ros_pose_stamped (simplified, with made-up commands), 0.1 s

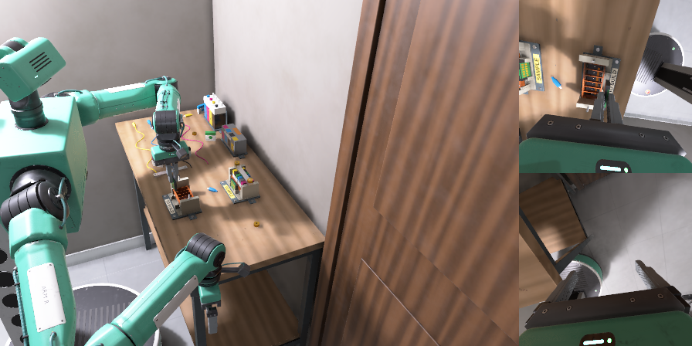R 440 -405 32, 0 0 -100, 0 -100 0, 110. L 404 74 123, 1 -1 -100, -99 -16 -1, 7. Base. Camera 353 -1123 961, 23 79 -57, 97 -26 3
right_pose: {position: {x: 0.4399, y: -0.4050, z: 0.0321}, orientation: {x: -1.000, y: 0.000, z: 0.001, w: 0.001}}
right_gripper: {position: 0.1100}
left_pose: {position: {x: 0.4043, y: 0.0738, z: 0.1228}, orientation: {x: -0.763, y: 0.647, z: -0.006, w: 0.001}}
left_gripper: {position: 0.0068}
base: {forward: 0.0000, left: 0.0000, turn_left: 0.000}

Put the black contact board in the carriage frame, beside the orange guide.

right_pose: {position: {x: 0.4403, y: -0.4052, z: 0.0317}, orientation: {x: -1.000, y: 0.000, z: 0.001, w: 0.000}}
left_pose: {position: {x: 0.4019, y: 0.0764, z: 0.0920}, orientation: {x: -0.764, y: 0.645, z: -0.003, w: -0.001}}
left_gripper: {position: 0.0000}
base: {forward: 0.0000, left: -0.0001, turn_left: 0.000}
